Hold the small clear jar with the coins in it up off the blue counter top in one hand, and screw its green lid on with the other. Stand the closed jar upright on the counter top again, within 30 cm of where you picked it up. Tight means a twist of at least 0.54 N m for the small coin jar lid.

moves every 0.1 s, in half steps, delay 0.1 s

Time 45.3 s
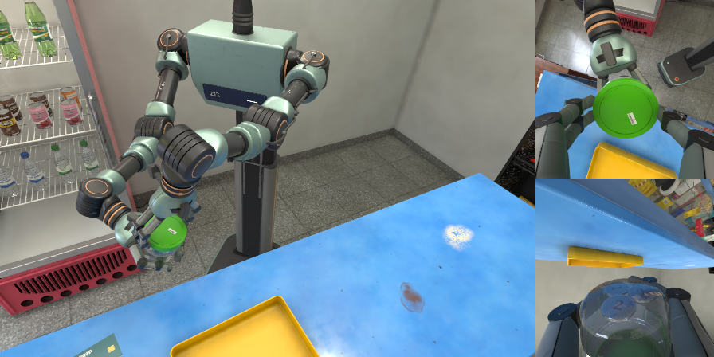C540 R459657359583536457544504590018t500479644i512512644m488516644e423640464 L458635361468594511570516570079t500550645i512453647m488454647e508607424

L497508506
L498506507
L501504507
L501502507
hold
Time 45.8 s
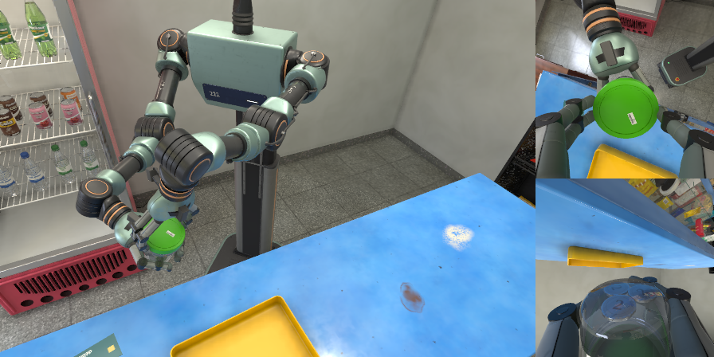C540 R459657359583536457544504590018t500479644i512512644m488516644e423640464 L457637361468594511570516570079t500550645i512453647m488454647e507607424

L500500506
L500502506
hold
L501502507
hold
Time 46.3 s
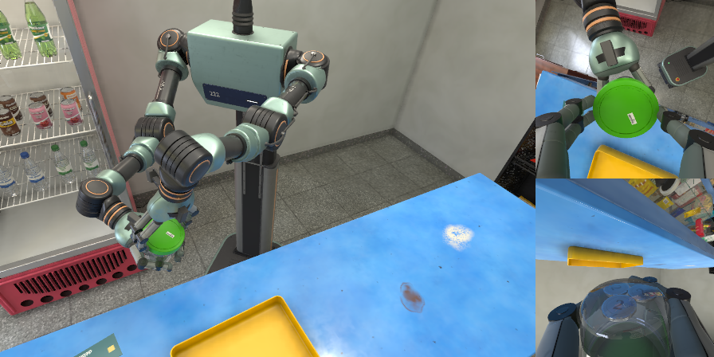C540 R459657359583535457544505590018t500479644i512512644m488516644e423640464 L456637361468594511570516570079t500550645i512453647m488454647e507607424

L501500507500502497500
hold
L503500506500500500500
hold
hold
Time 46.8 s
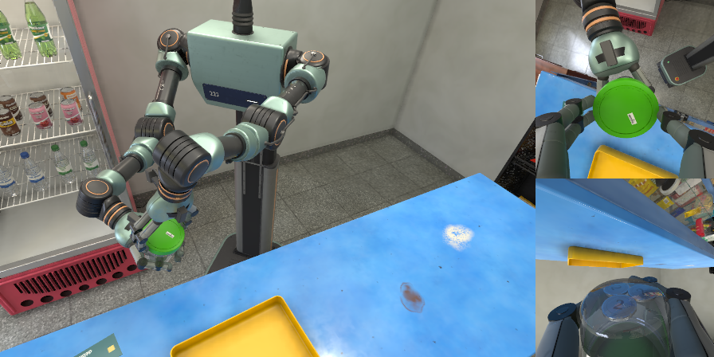C540 R459657359583535457544505590018t500479644i512512644m488516644e423640464 L456638361469594511570516569079t500550645i512453647m488454647e507607424

L503500506494518503500
L501500507486540505500
L501500507476566509500
L503500509467590512500
L503500509463602513500
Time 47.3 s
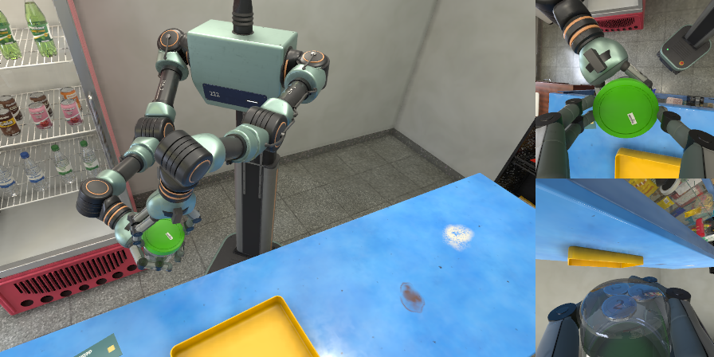C540 R459657359583535457544505590018t500479644i512512644m488516644e423640464 L456637361467594510588527538079t500550645i512453647m488454647e507608425

L503502509463604516500
L503502506464602514500
L503502506461604514500
L503502506461604514500
L503502506461604514500
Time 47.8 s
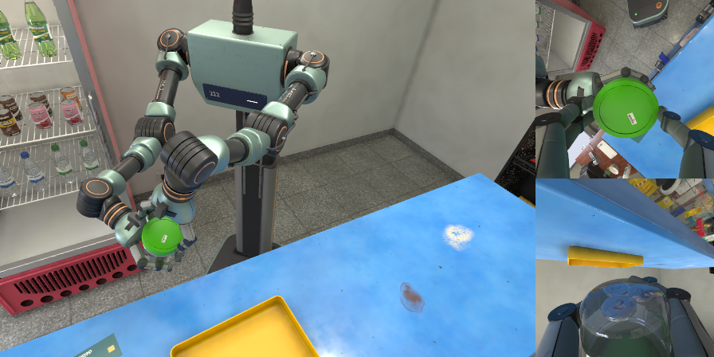C540 R459657359583535457544505590018t500479644i512512644m488516644e423640464 L456638362464593510575535443079t500550645i512453647m488454647e508611425

L503500506463604513500
L503500506461604514500
L503500506463602516500
L503502506463602516500
L501502504461604514500
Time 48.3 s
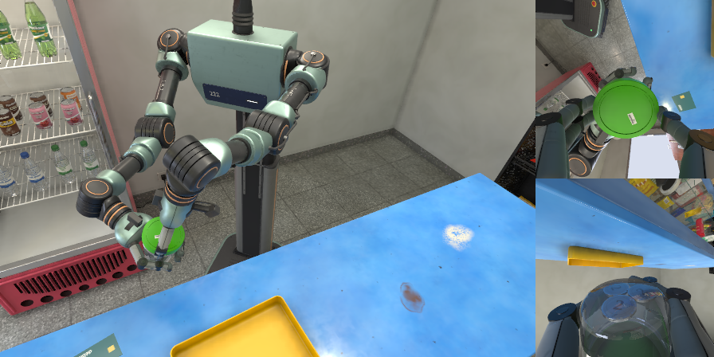C540 R459657359583535457544505590018t500479644i512512644m488516644e423640464 L457638362463592514491511401079t500550645i512454647m488454647e509610424

L501502504461602514500
L500500506463604516500
L500500506463600516500
L501500504466592516500
L501500507470580512500
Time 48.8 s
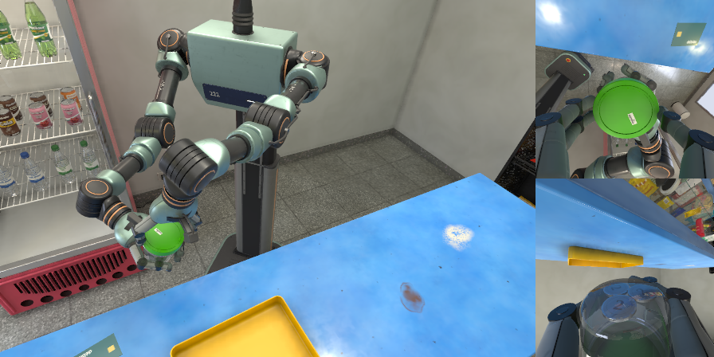C540 R459657359583535457544505590018t500479644i512512644m488516644e423640464 L457638362464592517417477449079t500550645i512454647m488454646e509604423

L501500507474566510500
L501500507480552508500
L501500507484542507500
L501500507487536507500
L501500507489532505500
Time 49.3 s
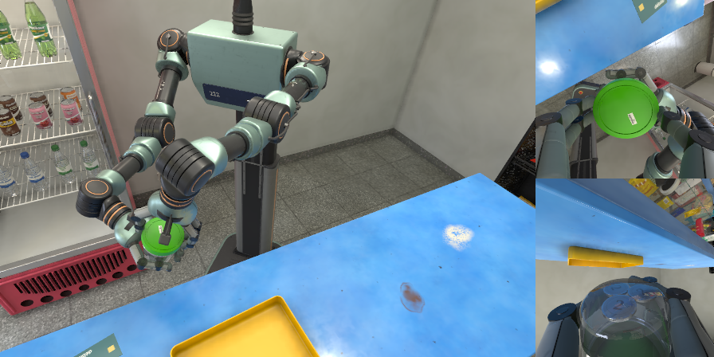C540 R459657359583535457544504590018t500479644i512512644m488516644e423640464 L457638361466593517406466502079t500550645i512454647m488454646e508601423

L501500507489530505500
L501500507489530505500
L503500509489530505500
L501500510489530505500
L501500510489530505500
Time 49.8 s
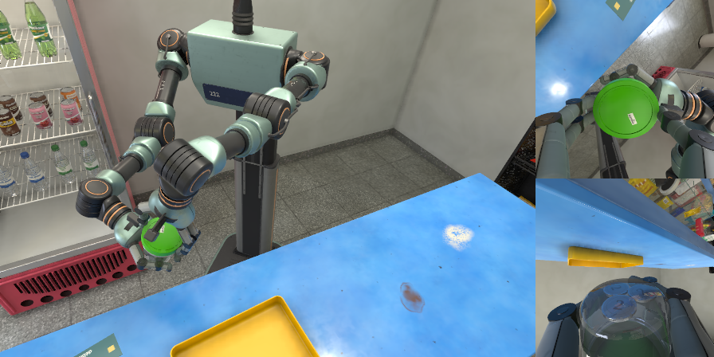C540 R459657359583535457544504590018t500479644i512512644m488516644e423640464 L457638361467593517413463532079t500550645i512454647m488454646e508598423

L503500509489530505500
L503500509489530505500
L501500510489532505500
L501500510489532505500
L501500510490524504500
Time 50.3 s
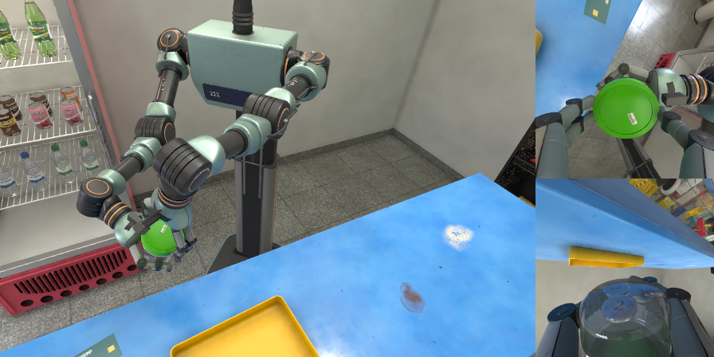C540 R459657359583535456545505589018t500479643i512512644m488516644e423641464 L456638361468593517426465557079t500550645i512454647m488454646e508598424

L503500509493518501500
R501498504500500500500 L503498509501496499500
L503496509503492500500
L504498510
hold
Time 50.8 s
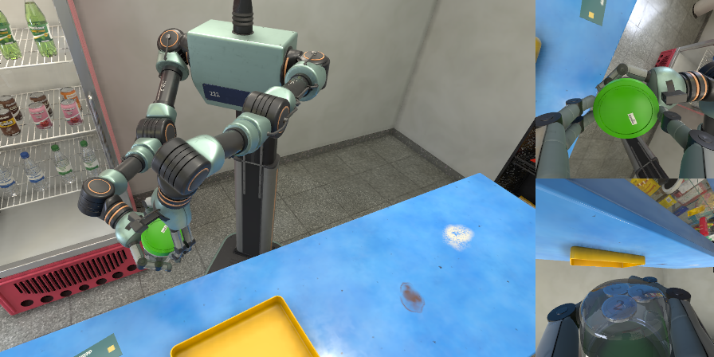C540 R459657359582535455546505589018t500480643i512512644m488516644e424642465 L456638361468593516429465561079t500550645i512454647m488454646e508597424

R500498506
Rt500515495i500495499m500491498
R500496506t500504499i500499500m500498500
R501494504t500499500i500501500m500501500 L503496509
Rt500499500i500502500m500502500 L505496509
Rt500498500i500503500m500503500 L505496509
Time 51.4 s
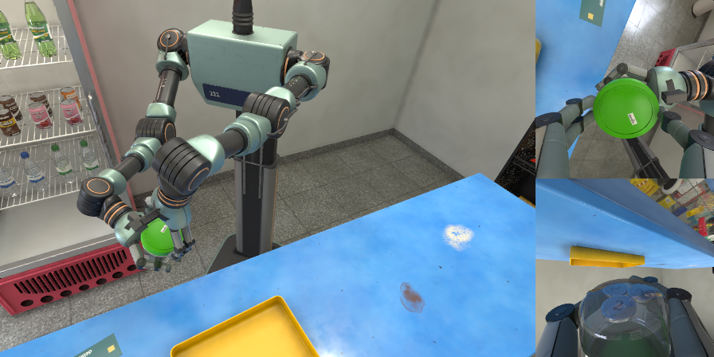C540 R459657359582535456546505589023t500476644i512514645m488518645e423641464 L456638361468593516429465561079t500550645i512454647m488454646e508598424

R500502506t500496500i500507500m500506500 L508496506
R496508507t500484501i500522501m500518501 L518494499499498501500
R491516508t500472500i500531501m500528501 L540492487498492504500
R490518510t500471500i500533501m500530501 L565494472497486506500
R484514512t500472501i500528501m500529501 L592498458493480507500
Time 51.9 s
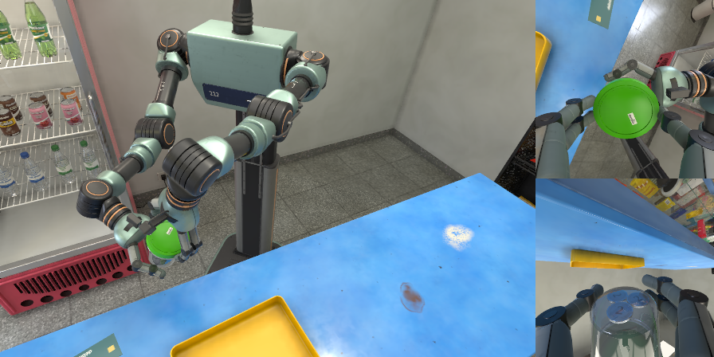C540 R457660360582535456546505589064t500457645i512537646m488538646e423642465 L462637358466593514427464559079t500550645i512454647m488454646e510600423

R475504518t500484501i500521500m500520500 L610504454490478507500
R465494524 L620508456487476504500
R458486528 L620506462484474504500
R452482531 L620504470482472501500
R448482532i500501500 L625504479479472498500
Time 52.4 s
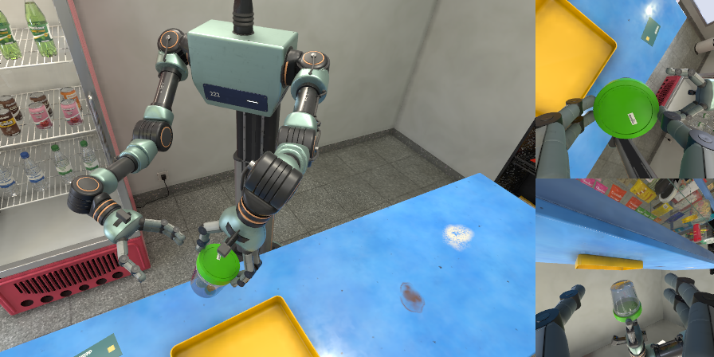C540 R449660364582536456546505589110t500436646i512562646m488562647e419646468 L492639345460592495417467545079t500550645i512454647m488454646e527616419

R454482530 L625502490479474495500
R461484526 L626500500482474492500
R472488520 L628498511483476491500
R485492514 L626500527485480492500
R493494507 L622498542488486493500
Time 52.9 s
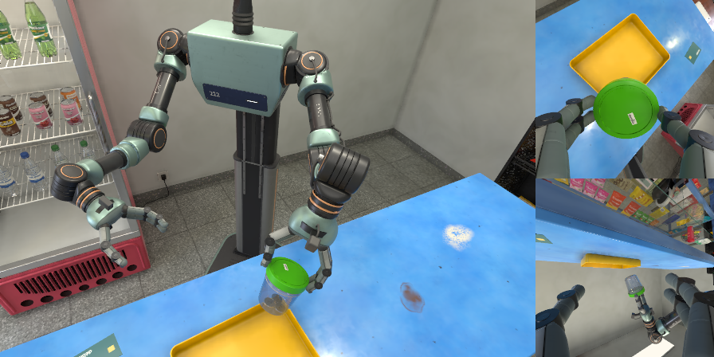C540 R438656370582535456546505589110t500436646i512563646m488563647e413649472 L527639343470591470407479529079t500550645i512454647m488454646e550632424

R498496504 L614496558493492493500
L602494574497496491500
L592492587502500490500
L580490597507504488500
L569494606515508484500
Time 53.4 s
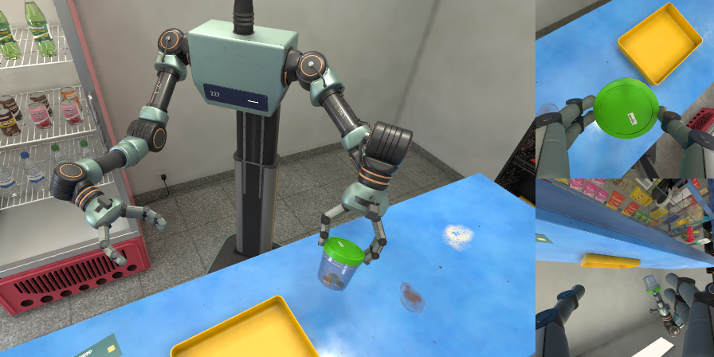C540 R438656370582535456545505589110t500436646i512563646m488563647e412649472 L555639361479591465404488525079t500550645i512454647m488454646e583636439

L560502611522508480500
L554512611528506477500
L546528605533506477500
L538542593533504480500
L526550566527502485500
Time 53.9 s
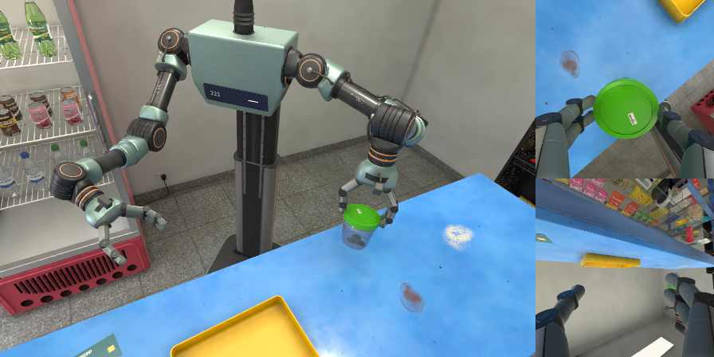C540 R438656370582535456545505589110t500436646i512563646m488563647e412649472 L570643389496599488405500530079t500550645i512454647m488454646e608620457

L518552543522500491500
L509552524514500498500
L504542510508500500500
L500528506504500502500
L500516506
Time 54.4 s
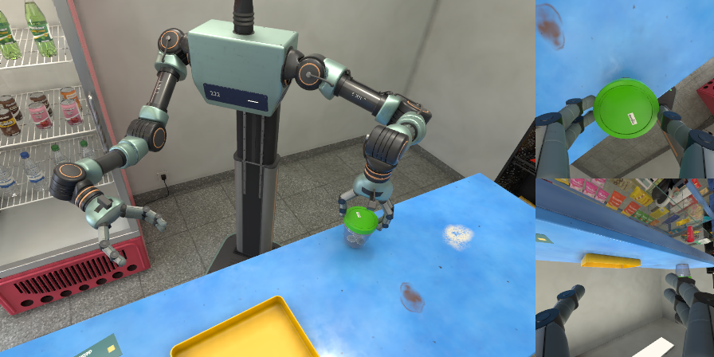C540 R438656370582535456546505589110t500436646i512563646m488563647e412649472 L573657397501600503405500530079t500550645i512454647m488454646e612618462

hold
L500498506500500500500
hold
hold
hold
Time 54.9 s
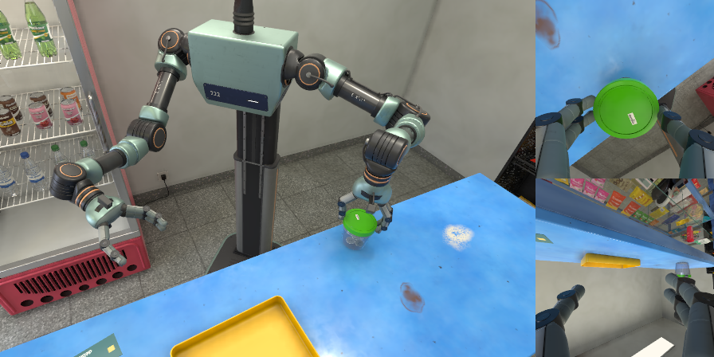C540 R438656370582535456546505589110t500436646i512563646m488563647e412649472 L573658397501600503405500531079t500550645i512454647m488454646e611619462

hold
R496498504 L497496506
hold
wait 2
L500498506
L500504506
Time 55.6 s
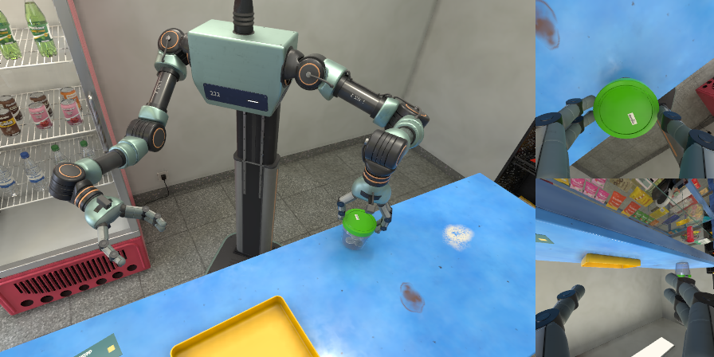C540 R438656370582535456546505589110t500436646i512563646m488563647e412649472 L573658397501600503405500531079t500550645i512454647m488454646e611620462

L500508506
L500508506
L500496506
L500496503
hold
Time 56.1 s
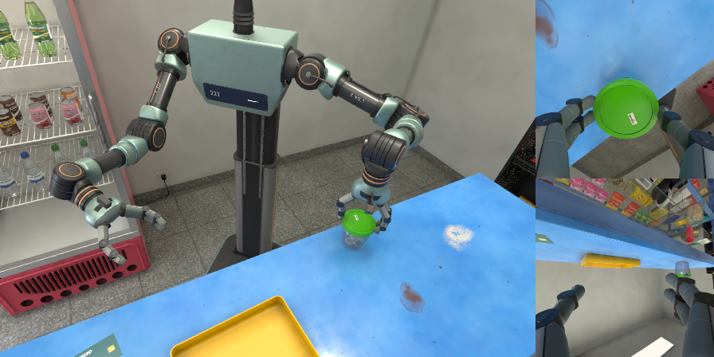C540 R438656370582535456546505589110t500436646i512563646m488563647e412649472 L573659397501600503405500531079t500550645i512454647m488454646e611620462

hold
hold
hold
Lt500478499i500517498m500519499
L500496506t500492500i500507500m500507500
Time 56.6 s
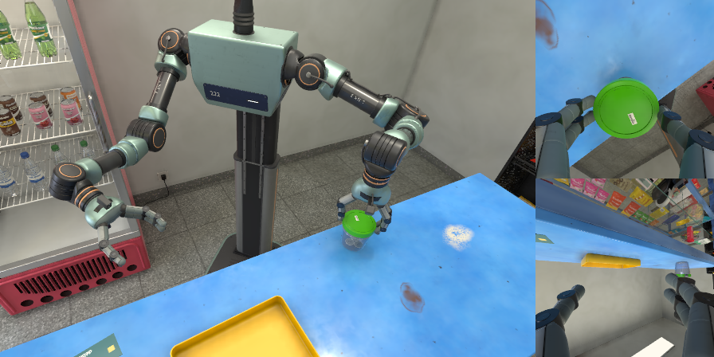C540 R438656370582535456546505589110t500436646i512563646m488563647e412649472 L573659397501600503405500531079t500550645i512454647m488454646e611621462

L500494506t500501500i500499500m500499500
L500492506t500502500i500498500m500498500
L500486506t500503500i500497500m500497500
L498478504496500498500t500503500i500496500m500496500
L498464504494500497500t500511500i500489500m500489500
L500452506494500497500t500516500i500482500m500481500
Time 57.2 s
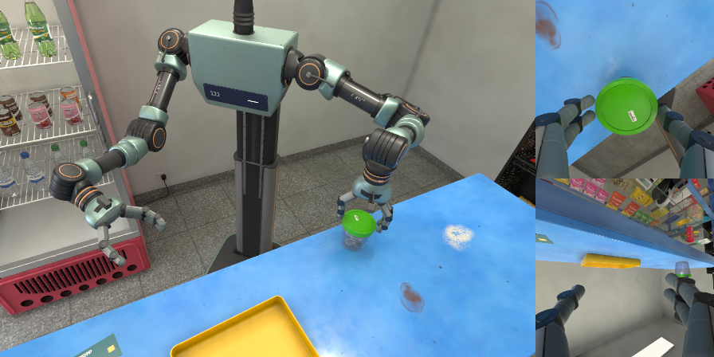C540 R438656370582535456546505589110t500436646i512563646m488563647e412649472 L573657397501600502405500530086t500554645i512451647m488451647e611619462

L500456506496500498500t500513500m500484500
L501470507496500498500t500506500i500490500
L500484506t500502500
hold
L500498506
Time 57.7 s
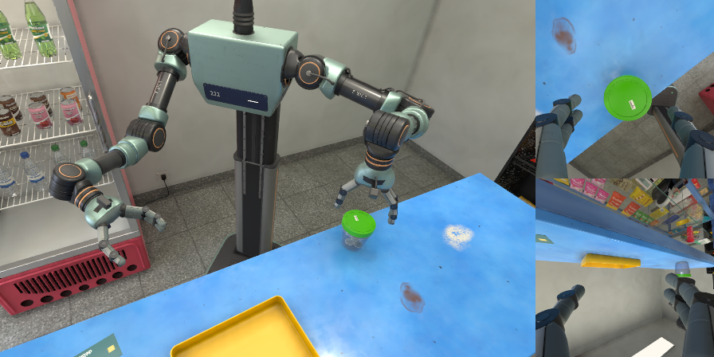C540 R438656370582535456546505589110t500436646i512563646m488563647e412649472 L573648397503600498405504530119t500569646i512432647m488433647e612615461

hold
Lt500499500
hold
hold
hold
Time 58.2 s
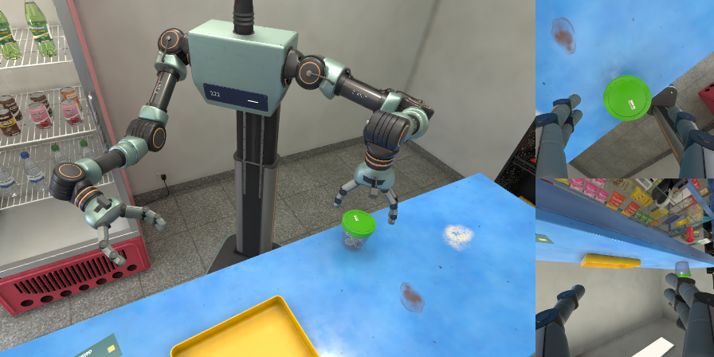C540 R438656370582535456546505589110t500436646i512563646m488563647e412649472 L573648397503600499405503530119t500569645i512432647m488433647e612615461

hold
hold
hold
hold
hold
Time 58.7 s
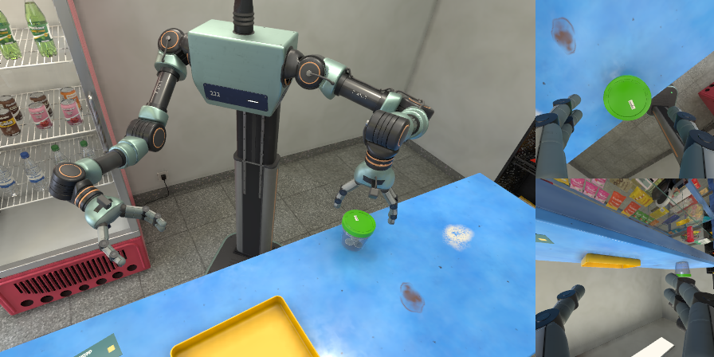C540 R438656370582535456546505589110t500436646i512563646m488563647e412649472 L573648397503600499405503530119t500569645i512432647m488433647e612615461

done
